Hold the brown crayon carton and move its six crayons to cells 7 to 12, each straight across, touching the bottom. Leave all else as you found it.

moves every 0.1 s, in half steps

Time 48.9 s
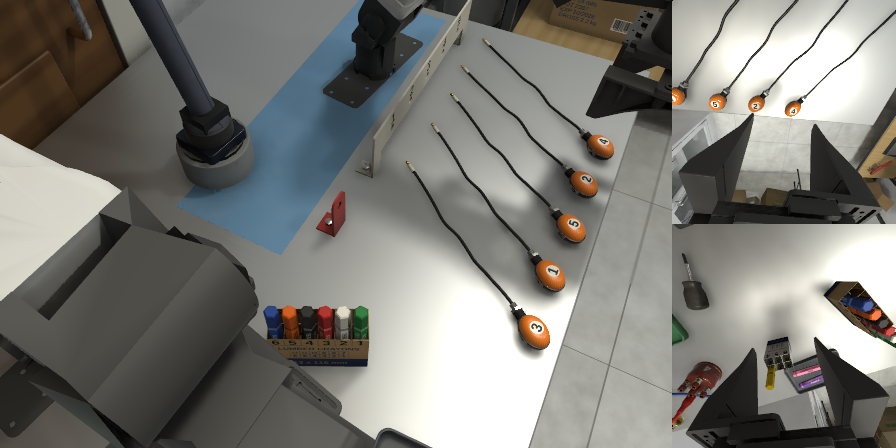C555 R471613281500600501560499580075 L579615377499600500560501580075

L500500500500500500460
R504498507498496494500 L492498494496506499460
R509496518496488485500 L481496484491516498460
R513490534491478471500 L464492474485530498500
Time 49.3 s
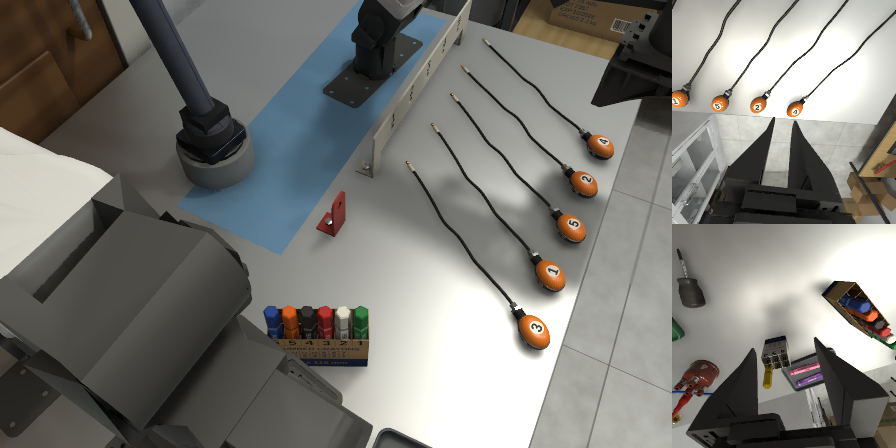C555 R472613282504600500557498582075 L578616376499600498563503577024

R517484549488468460500 L448484460477544498500
R523480558484462453500 L436478451470554497500
R527480565482458447500 L428476446468560496500
R528486567482456445500 L424476445468564496500
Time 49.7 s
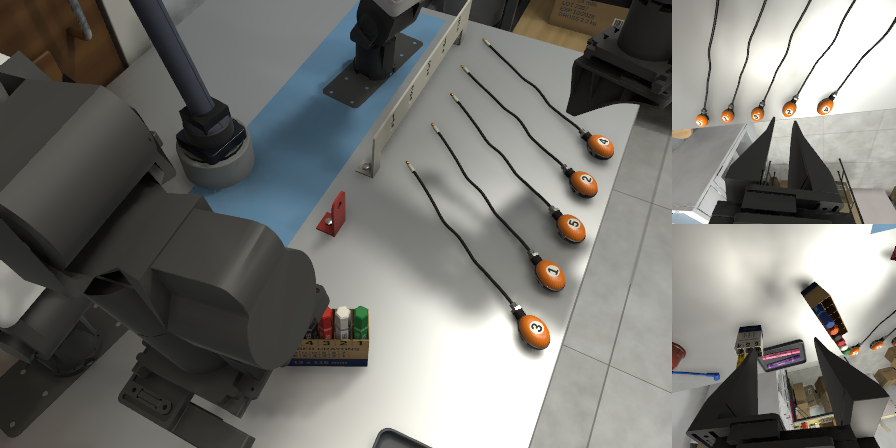C555 R476609292532594494537494593075 L567613368497598483584512553024

R528492567479454443500 L423478441466566496500
R527500565480456445500 L423476441466566496500
R527508565480458447500 L420476440464566497500
R522512554485464456500 L419474441466566496500
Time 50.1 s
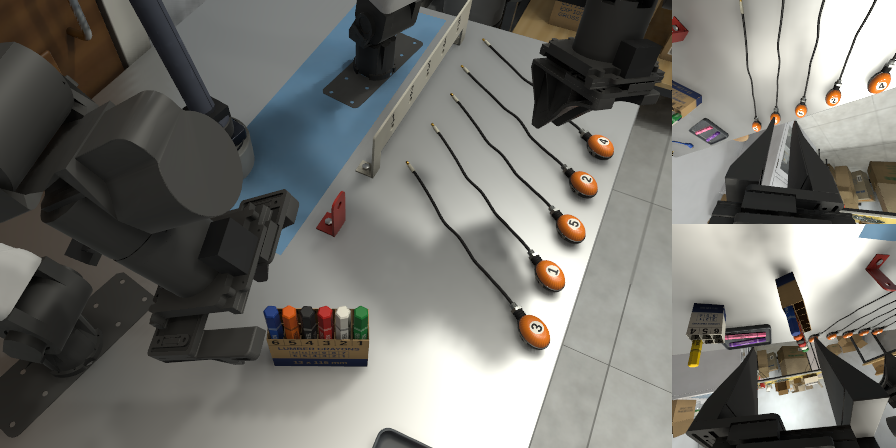C555 R481609303561579495512497599075 L555609358489594467597517516024

R519512543487472466500 L419474441464568497500
R513508528492482477500 L419474441464568497500
L417474443464566497500
L419472441464566495500
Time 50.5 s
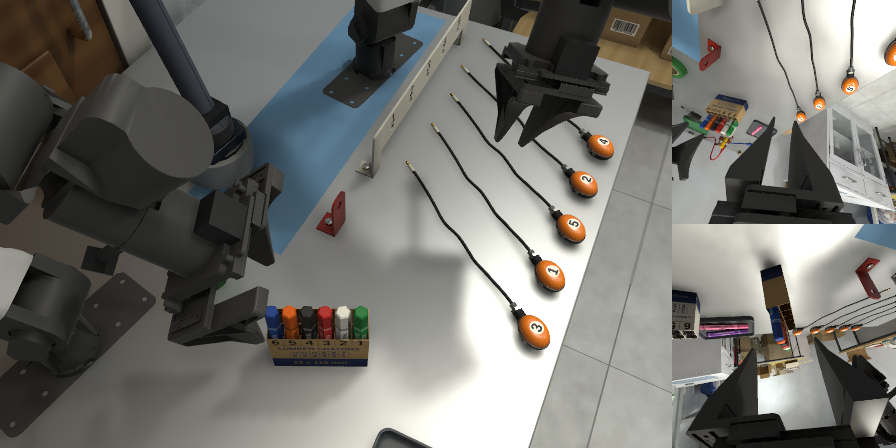C555 R483609307571570499502500600075 L542606348475586456596515475024

L420466438464566495500
L424470437464566495500
L427474442466562496500
L439478448470552497500
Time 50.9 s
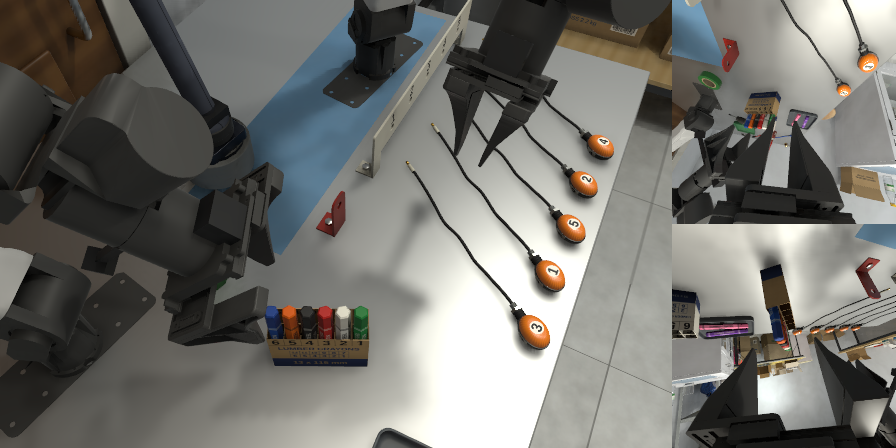C555 R483609307571570499502500600075 L529602339460578452580504440024

L452486459479540499500
L470494471487526499500
L482498480
hold
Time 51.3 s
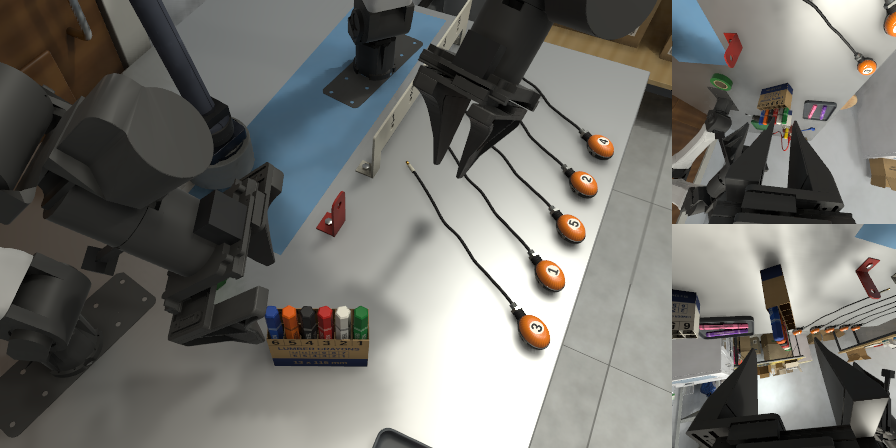C555 R483609307571570499502500600075 L524601335454576453572500430024

L496496491496504501500
R500504500
R500504500498498499483
R502514501
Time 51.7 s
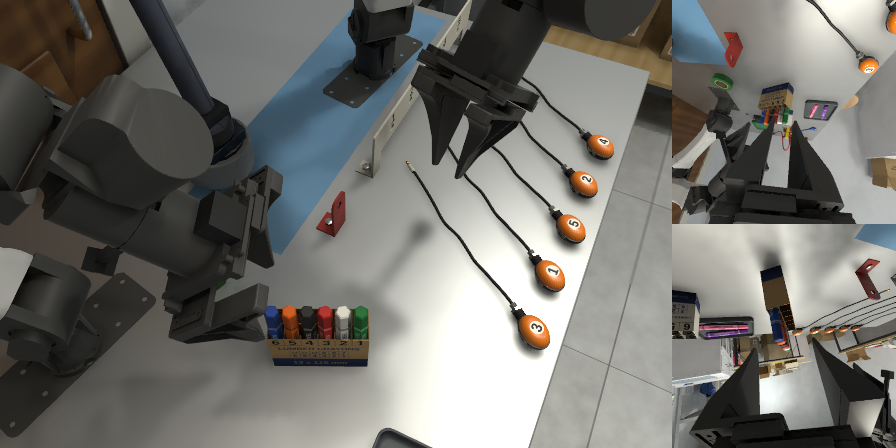C555 R483610307571570499502500600060 L524601335454576453571500430024

R509528502495498495500
R515550502493496496500
R519570503491496496500
R521576503491496498500
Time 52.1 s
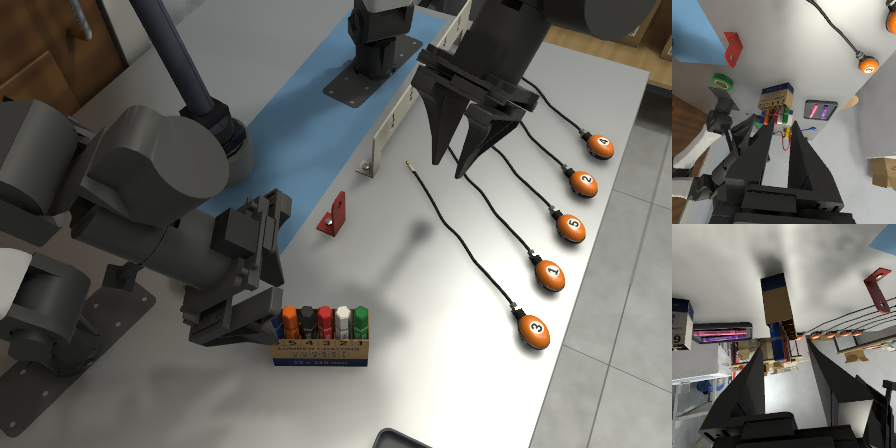C555 R485618308573569498500503600058 L524601335454576453571500430024

R521574501494496500489
R516562500
R512552499
R508540498
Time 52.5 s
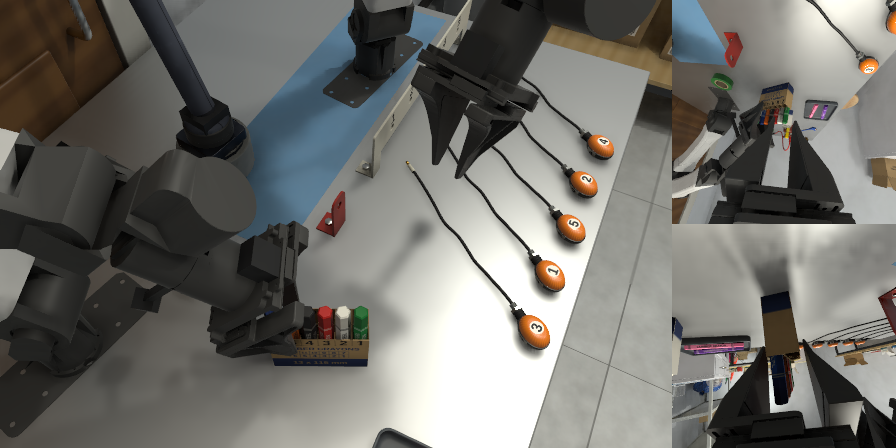C555 R488627308573568498499504600047 L524601335454576453571500430024

R504526499
hold
hold
R498508499499500502497
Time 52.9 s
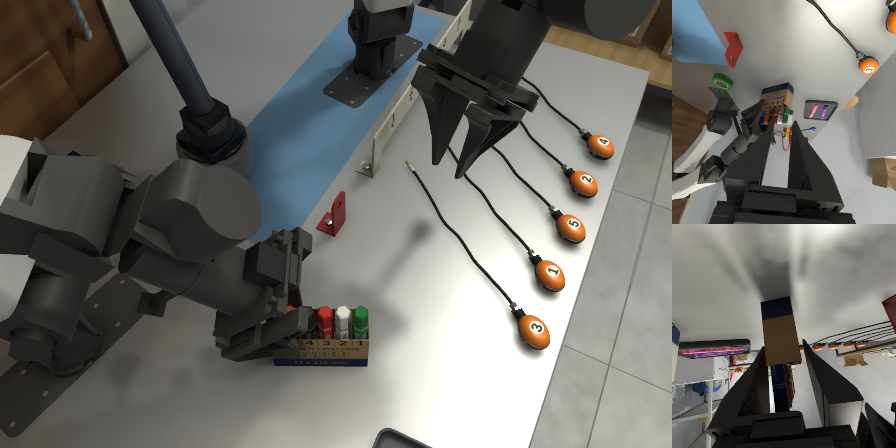C555 R489629308573568498499505600047 L524601335454576453571500430024

R498508499499500502496
hold
R498506501498500501497
hold
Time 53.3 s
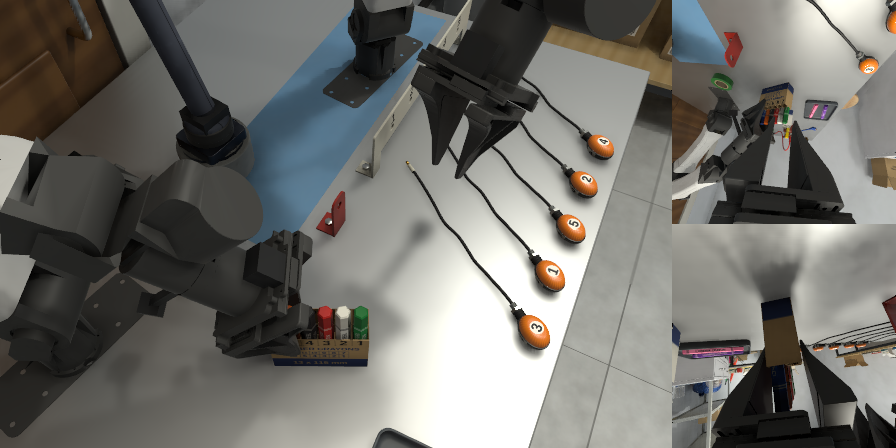C555 R489629308573569497499505600040 L524601335454576453571500430024

R498506499500500500497
hold
R500504500500500500497
R500504500
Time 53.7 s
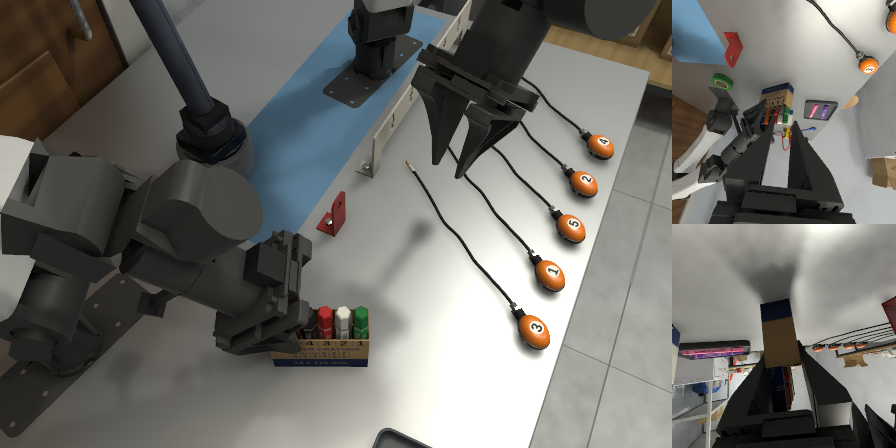C555 R489629308573569497499505600034 L524601335454576453571500430024

R499504498500500500497
hold
hold
R500504500500500500496
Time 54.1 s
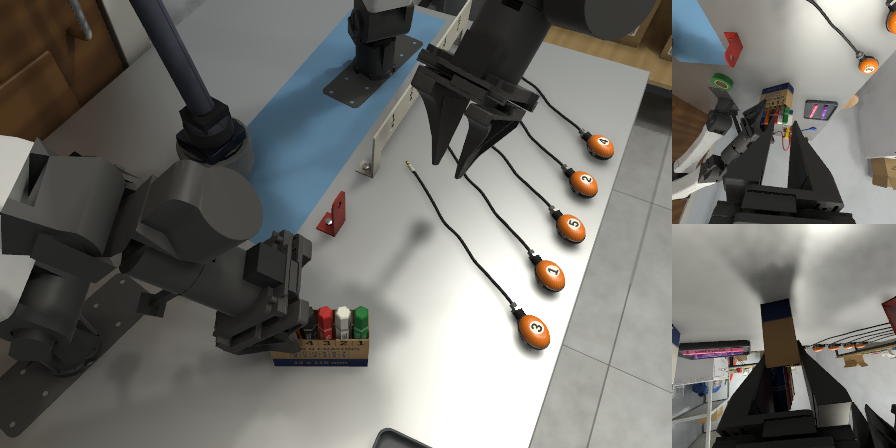C555 R489629308573569497499505600033 L524601335454576453571500430024

R500504500500500500509
hold
L498498492
hold
hold
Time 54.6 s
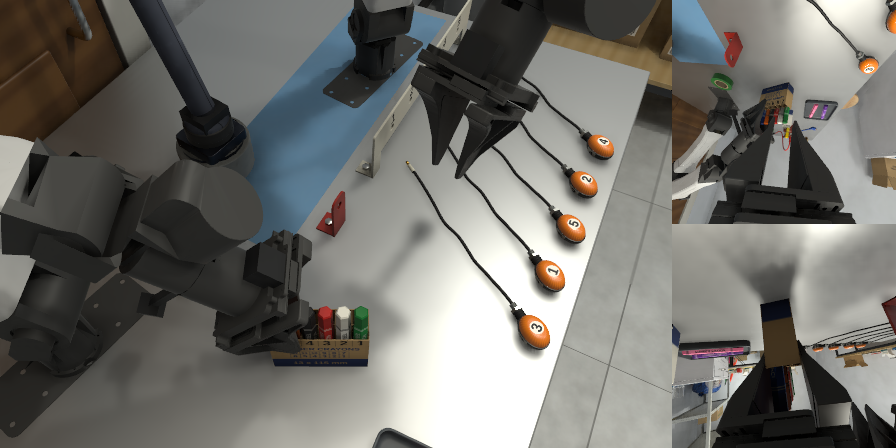C555 R489629308573569497499505600034 L524601335454576453571500430024

hold
R506474500499498496500
R509446504500494492500
R507434511499480490500
R506430523500464485500
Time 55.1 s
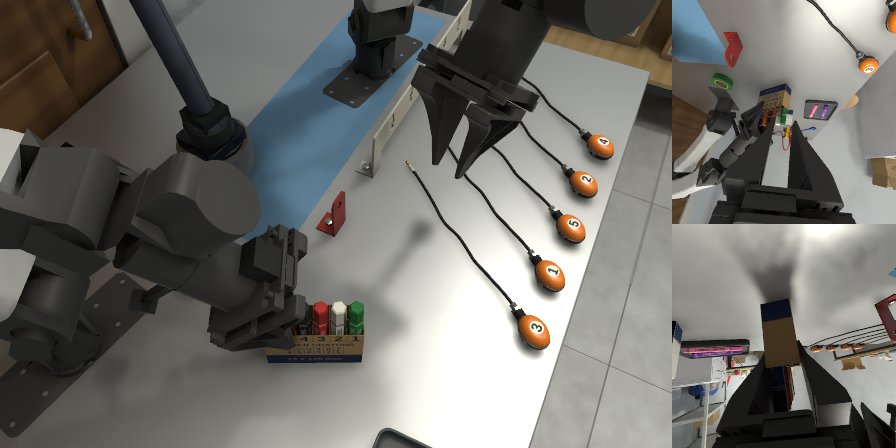C555 R487627309571570500495505600034 L524601335454576453571500430024

R504444530500452484500
R500460533500446485500
R496468534499444488500
R496472534499444490500
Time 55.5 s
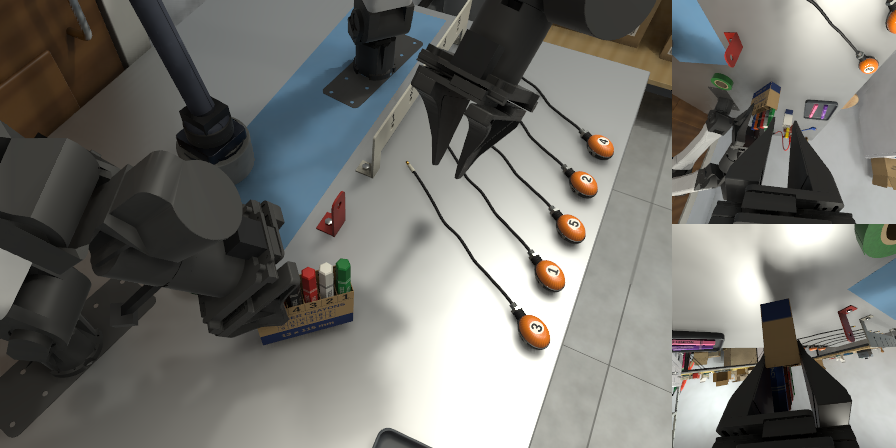C555 R485624314569569521467504594034 L524601335454576453571500430024

R495476536499444490500
R493480535500444492500
R491484535500444494500
R489484536502444493500
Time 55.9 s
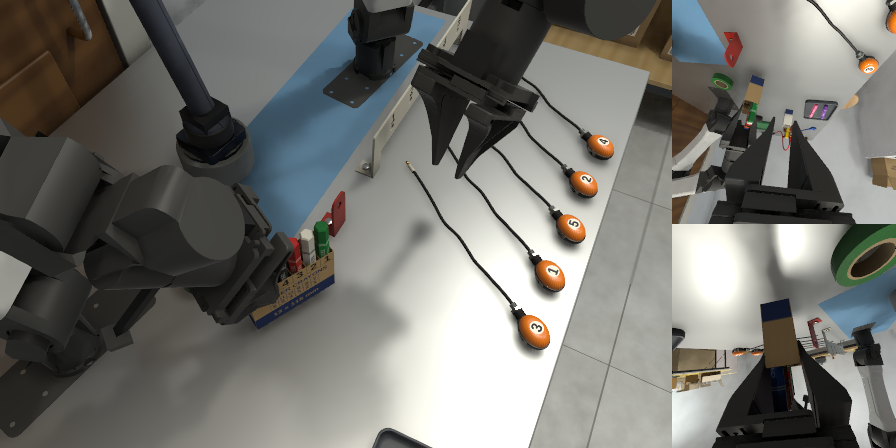C555 R481624320559569542439504579034 L524601335454576453571500430024

R487496536503446495500
R486508533503452495500
R496514524502468493500
R509516512501482489500
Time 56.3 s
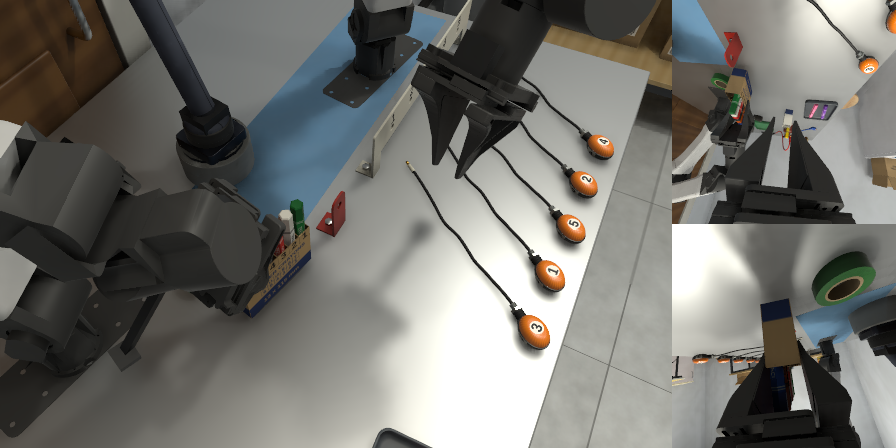C555 R477626324545569556420503560034 L524601335454576453571500430024

R508520508502492493500
R502522506
R499516504502496499500
R499510504
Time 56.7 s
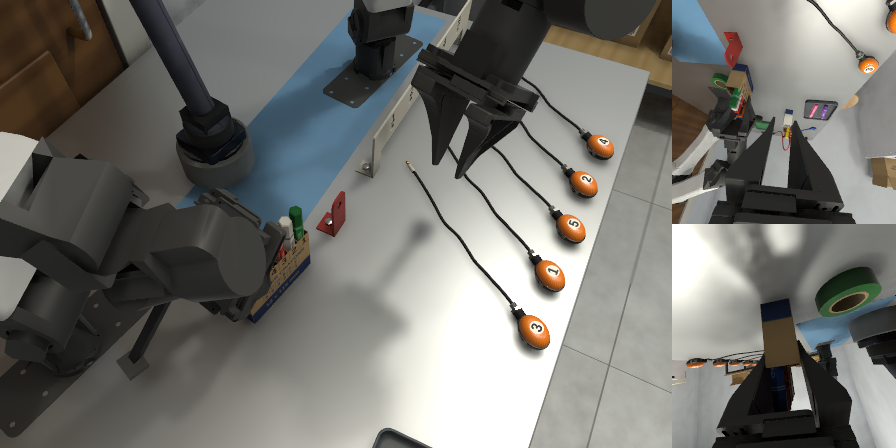C555 R477630324544570557419504558034 L524601335454576453571500430024

R503504503501498498500
hold
hold
R503504503501498498524
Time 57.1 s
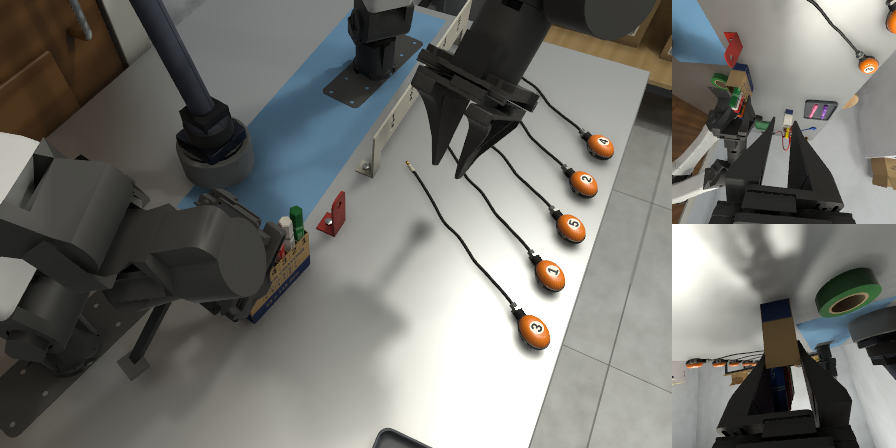C555 R477630325544570557419504558034 L524601335454575453571500430024

hold
hold
R499506502
R499506502504498499500
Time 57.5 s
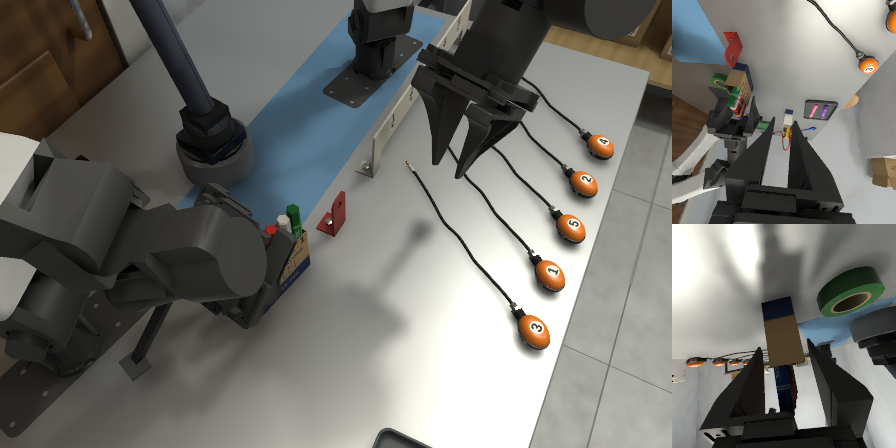C555 R477630325544569557419504558058 L524601335454575453571500430024

R500498500508498492500
R500488494515500486500
R492486492524500481500
R483488492532500481500
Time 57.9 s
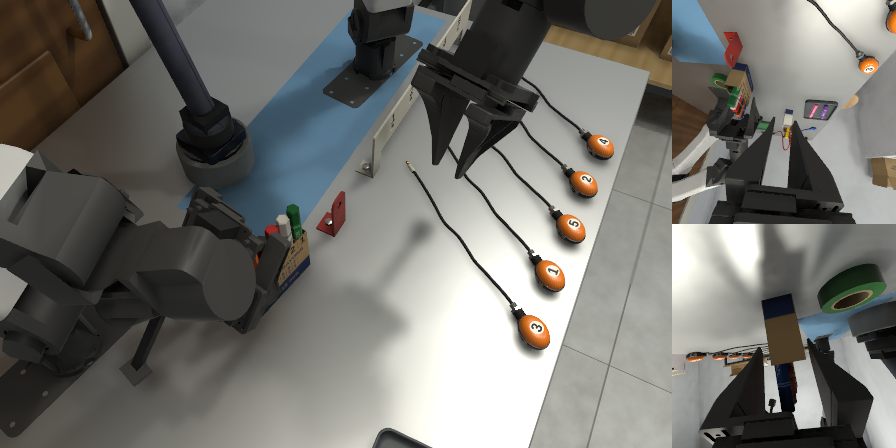C555 R477629324549562561419505559058 L524601335454575453571500430024

R478494495535500485500
R483496496535500485497
R487498497529500486496
R489500497524500488500
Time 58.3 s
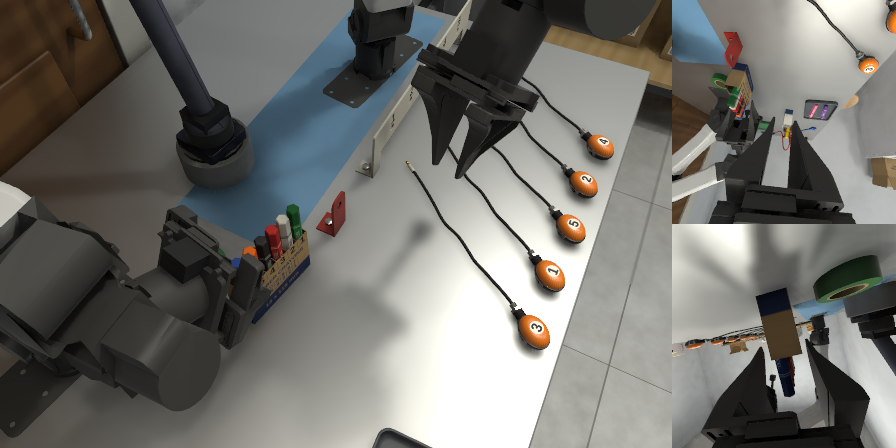C555 R475627322554544571420502560054 L524601335454575453571500430024

R492502500514500492497
hold
R495502503504500501497
hold
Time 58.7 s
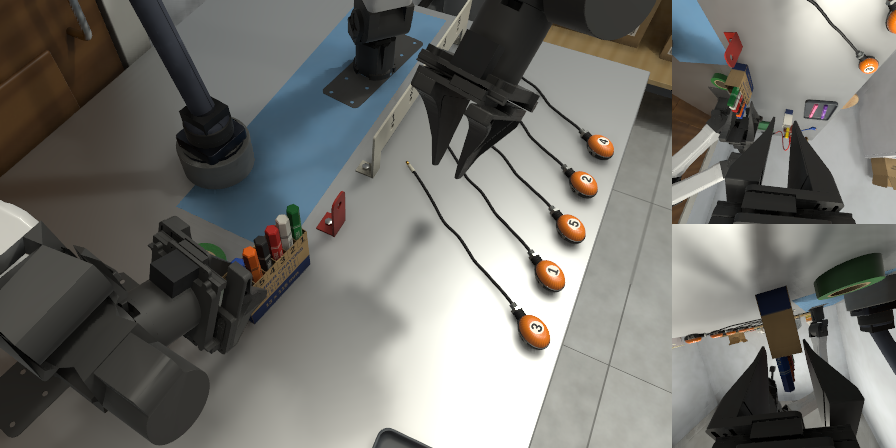C555 R474627322556539573420502560048 L524601335454575453571500430024

hold
hold
R494506502499500498497
R492510500497500497496
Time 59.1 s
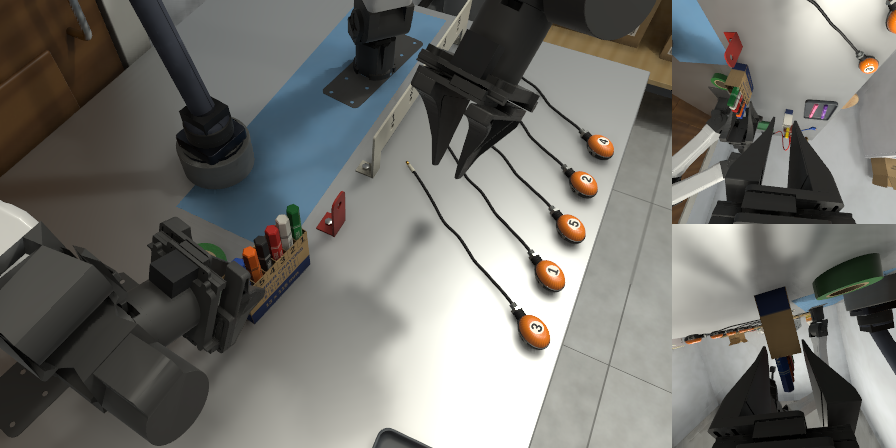C555 R474627322556539573420502560045 L524601335454575453571500430024

R489512499495500495500
R491510498495500495497
hold
hold
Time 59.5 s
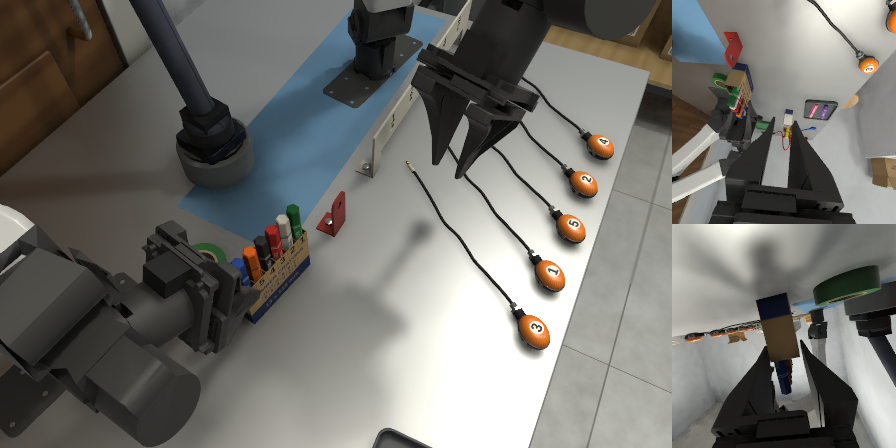C555 R473629322557539572420505560041 L524601335454575453571500430024

hold
R496504499498500501497
R496504499498500501496
hold
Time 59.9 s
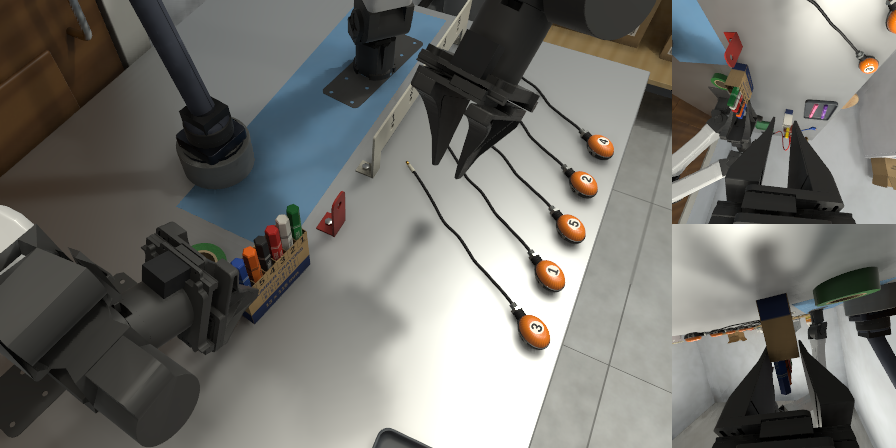C555 R473629322557539572420506560037 L524601335454575453571500430024

R498504499500500500497
hold
R498504501501500502497
R498504501
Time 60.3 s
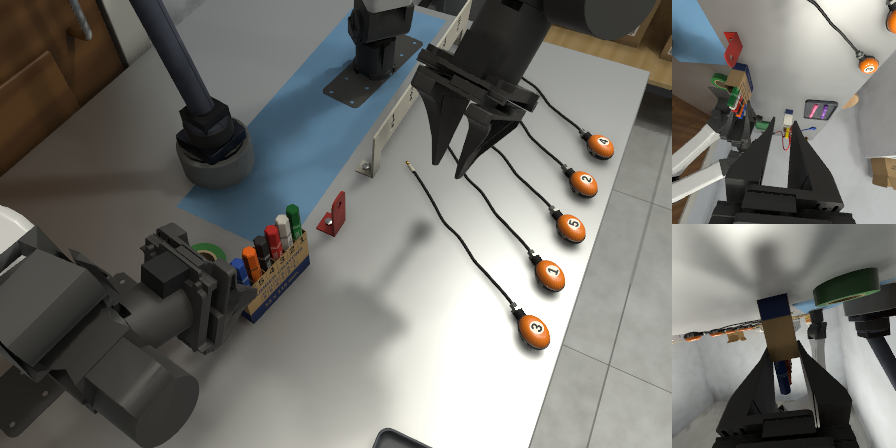C555 R473629322557539572420506560034 L524601335454575453571500430024

hold
R498504499499502502496
R498504499499502502509
hold
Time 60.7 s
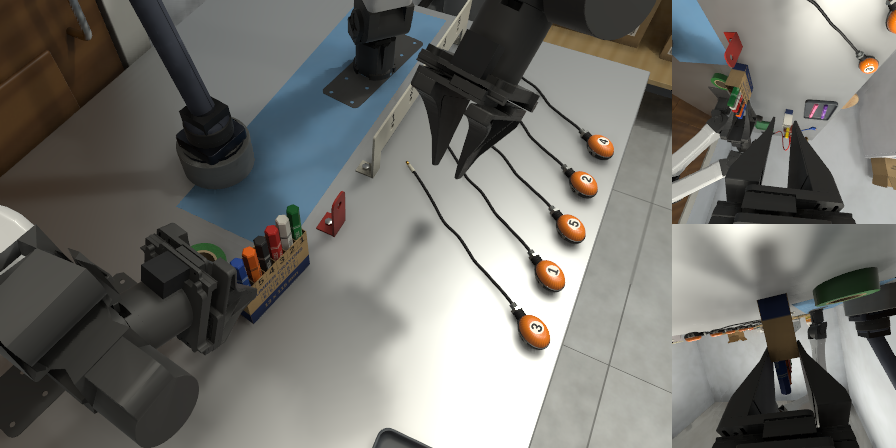C555 R473629322557539572420506560033 L524601335454575453571500430024

hold
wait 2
L480500493498502499500
L459502492499500498500
L426506486501500498500
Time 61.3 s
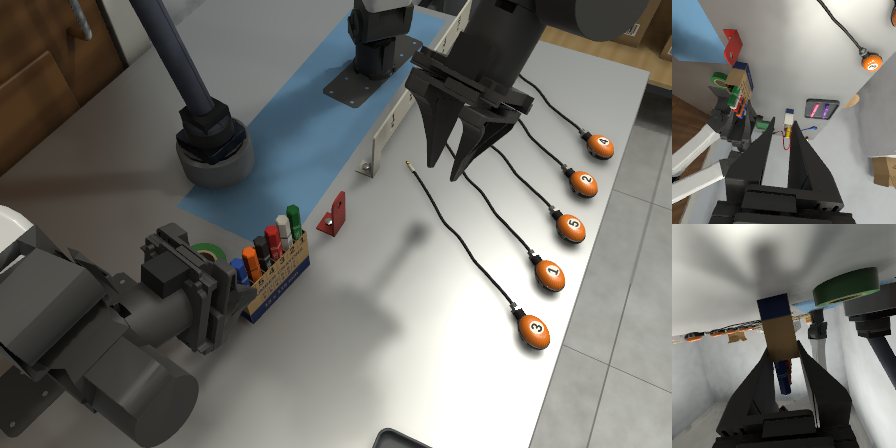C555 R473629322557539572420506560034 L522601334454575453571499429024

L402508482503500495500
L385506470503500495500
L378506459503498495500
L374510458503498495500
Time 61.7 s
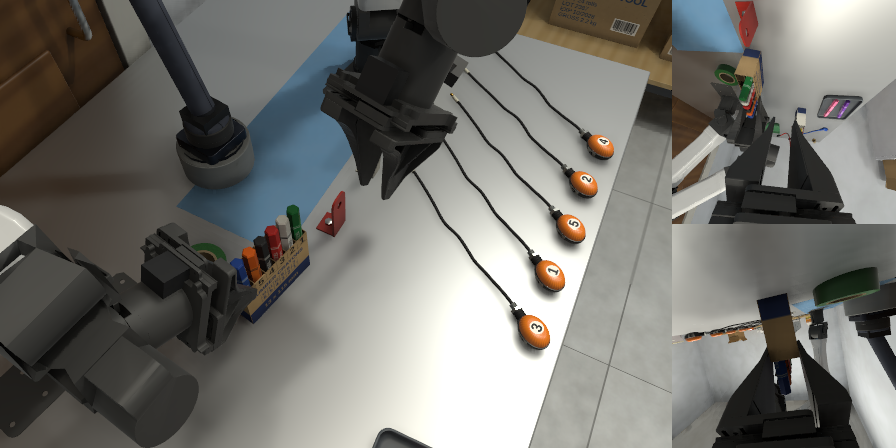C555 R473629322557539572420506560034 L504602330456577455571499429024

L373514456505500495500
L375516458505500495500
L385516462
L408514470503500497500
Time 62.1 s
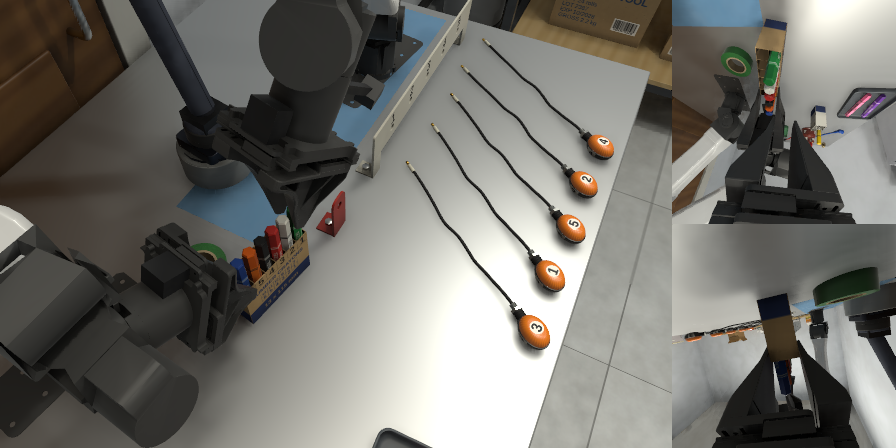C555 R473629322557539572420506560034 L483605324458580457571500429024

L433510480
L459506486501500498500
hold
hold
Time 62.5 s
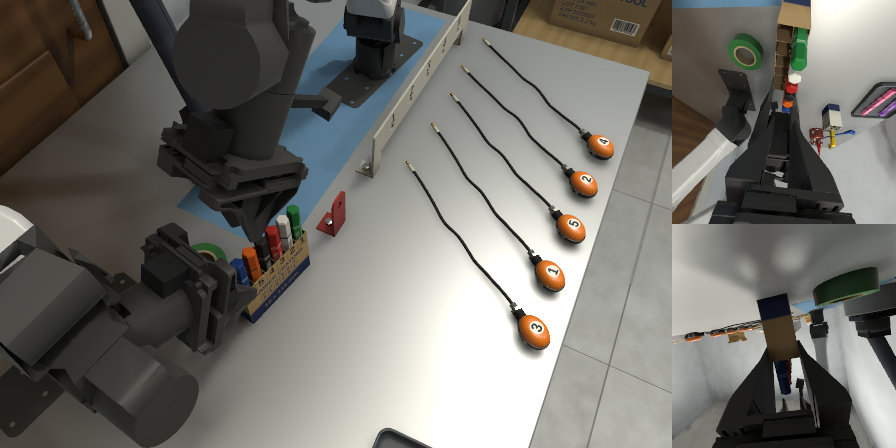C555 R473629322557539572420506560034 L475606321458581458570500429024

hold
L495510483497506503500
L492516469493514506500
L488526468493520506500
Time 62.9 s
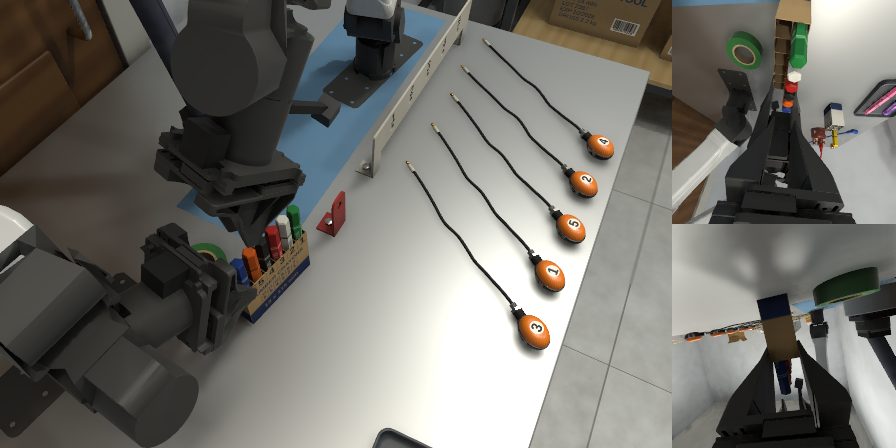C555 R473629322557539572420506560034 L474607320456580459568500427024

L491532473495518505500
L496538485499512502500
L498544494501506502500
L498546501
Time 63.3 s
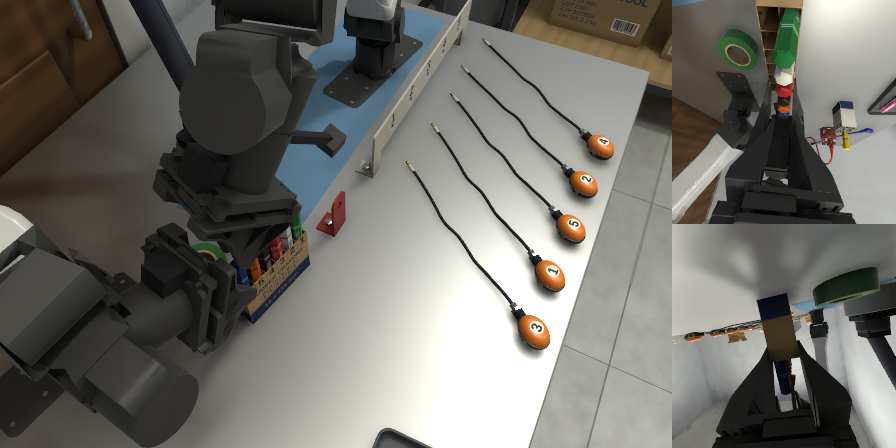C555 R473629322557539572420506560034 L473611317451578460562499422024

L496544499
L495532497
hold
hold
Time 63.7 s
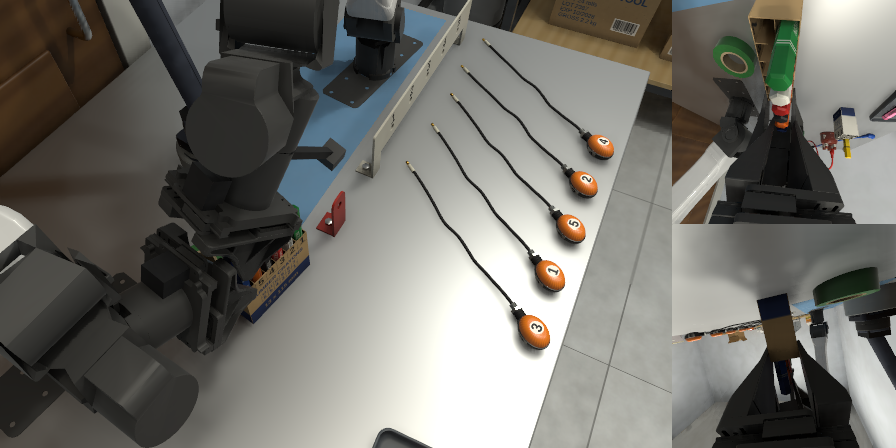C555 R473629322557539572420506560034 L472615317451578461562499422024

hold
L498514501502502499486
hold
R496504501501500502500
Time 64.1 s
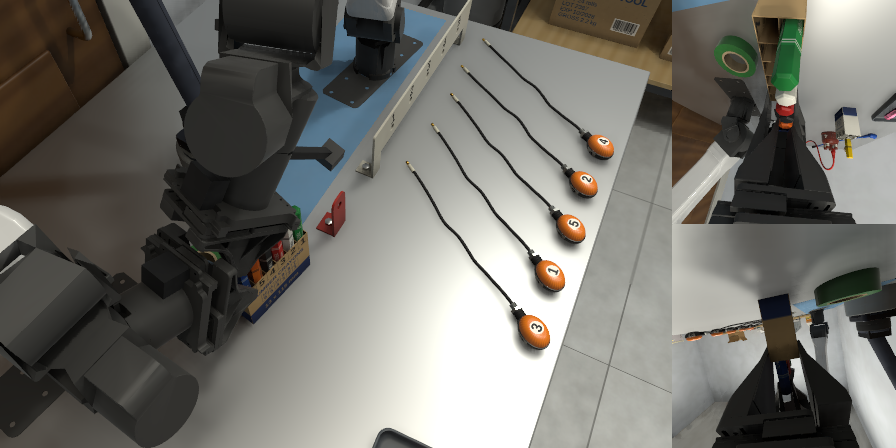C555 R473629321557539572420506560034 L472615317451578461562500421013

L502514499504500499495
hold
L500514500504500499504
L498502501502500499500
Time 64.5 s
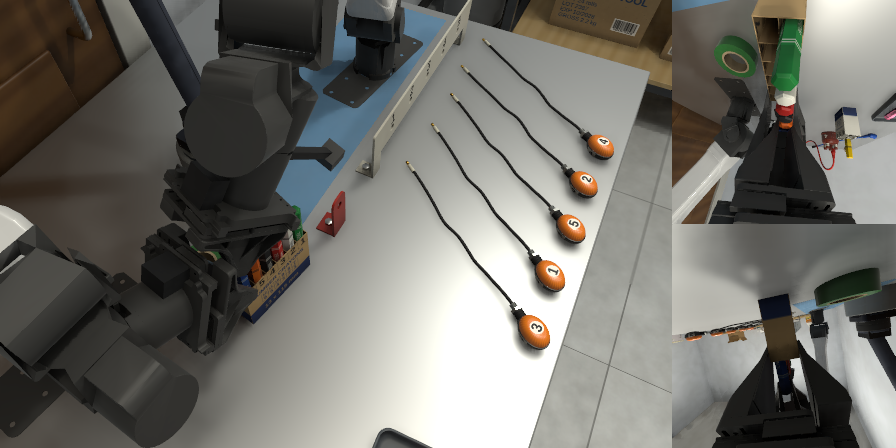C555 R473629321557539572420506560034 L472615317451578461562500421012

L497480503502502499500
L497454503
L497430503
L499420502
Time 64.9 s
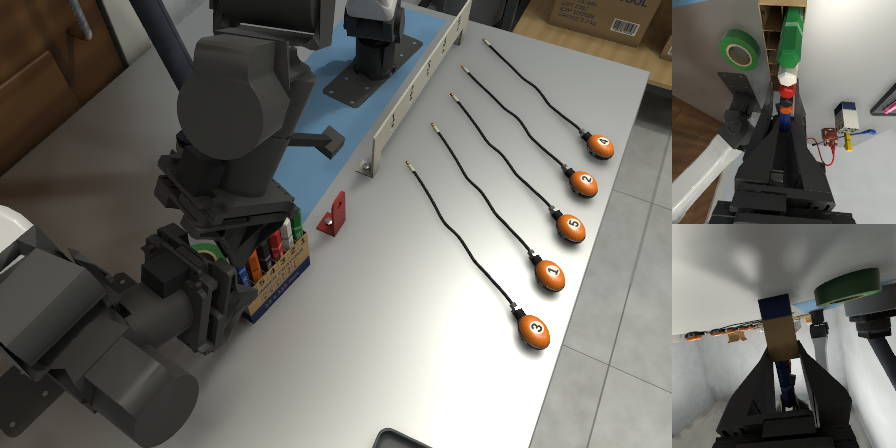C555 R473629321557539572420506560034 L472609317451578461561500421012

L499420502
L496432507498500499500
L491450515491500496500
L488470524482500492500
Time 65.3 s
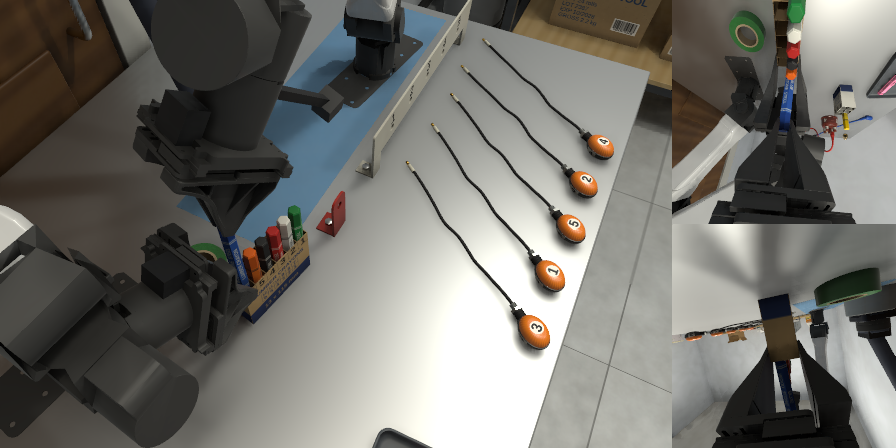C555 R473629321557539572420506560034 L472598318451578460561498421012

L484478535471500491500
L481484540465498491500
L479490538465498493500
L482496527474498494500
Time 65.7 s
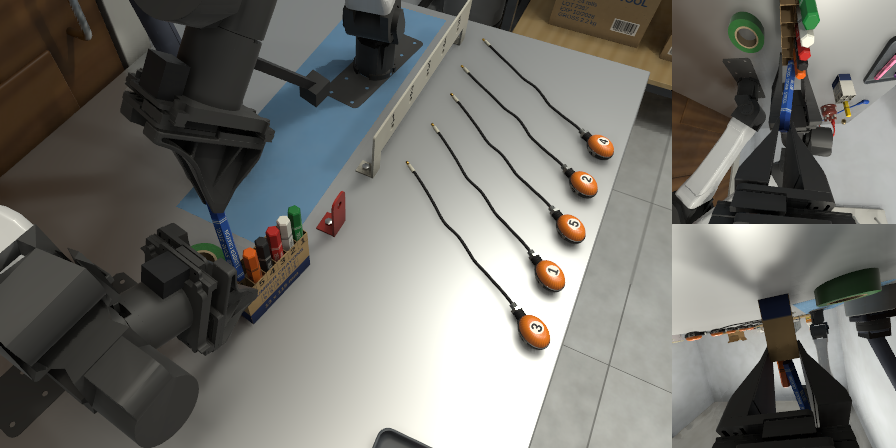C555 R473629321557539572420506560034 L468596324456573448561482423012

L489500515
hold
hold
L499492502
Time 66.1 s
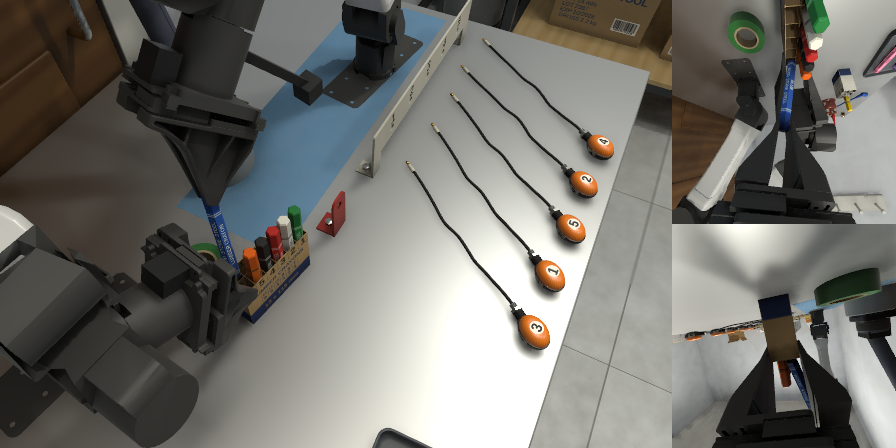C555 R473629321557539572420506560034 L467597325457571444560477424012

L502496501497498503500
L508504498498498507500
L508508500501498510500
L503506505504498514500
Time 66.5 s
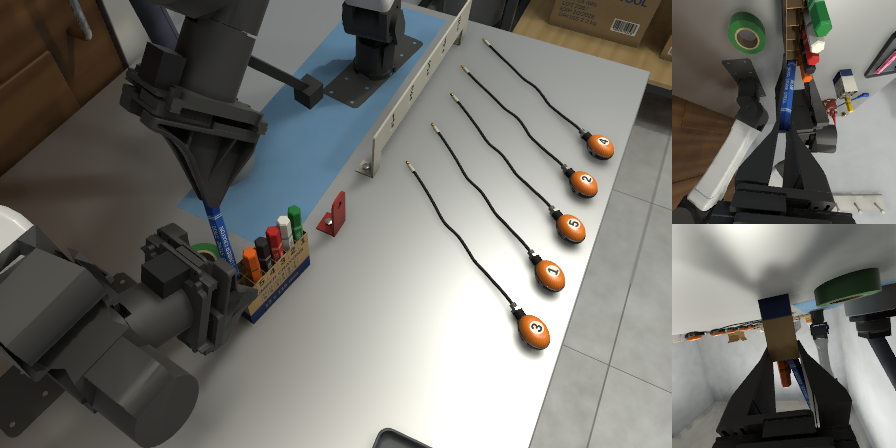C555 R473629321557539572420506560034 L468599325456570444561478424012

L505506511508500514500
L510504516512500515500
L514506513517502516500
L514510507522502513500
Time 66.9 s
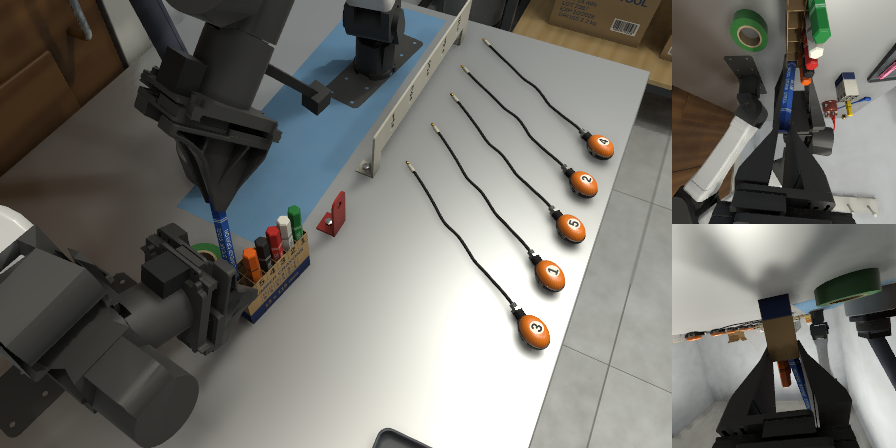C555 R473629321557539572420506560034 L469599325452568446562484424012

L509516496527502508500
L504520484532502502500
L502524483529500499500
hold
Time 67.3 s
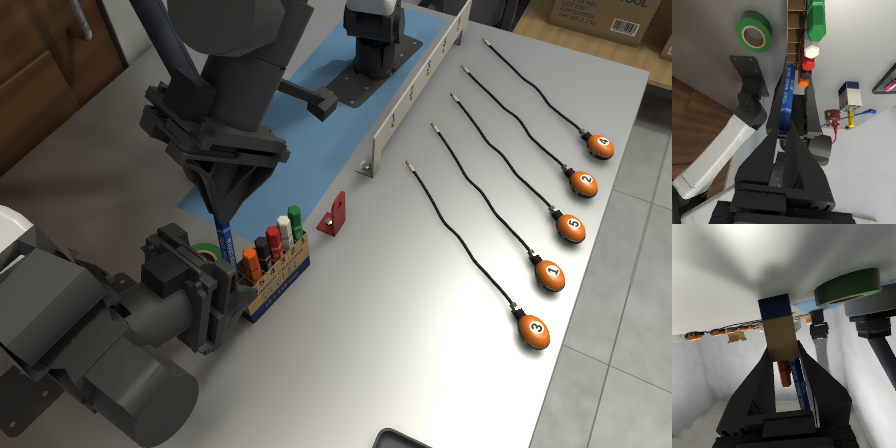C555 R473629321557539572420506560034 L470600321448573455562496422012

L502512499512500499500
hold
hold
L496518499509502496500
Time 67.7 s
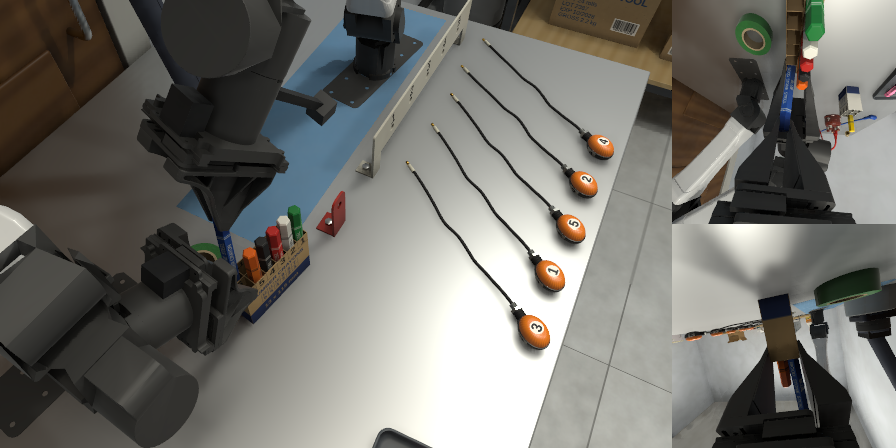C555 R473629321557539572420506560034 L470601321448574457562498422012

L490534492513502493500
L492556494511502493500
L496570499505502497500
L501572502
